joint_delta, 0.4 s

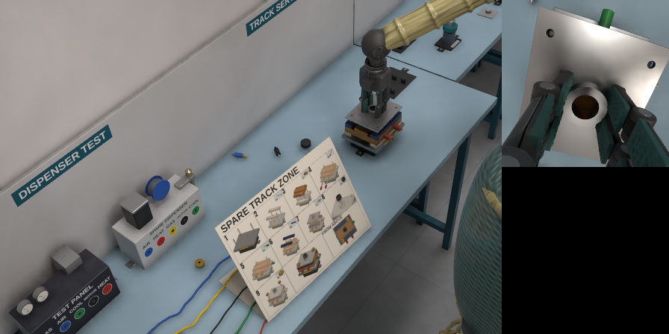R joints 128 38 45 110 -67 -64 -46, 702 -187 144, 0 0 -100, -98 -18 0, 35. Torso joints 644. Base. Camera -333 953 1440, 60 -38 -70, -62 -78 -11

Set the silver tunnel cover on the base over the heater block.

R499499499501499502502490 B500500500
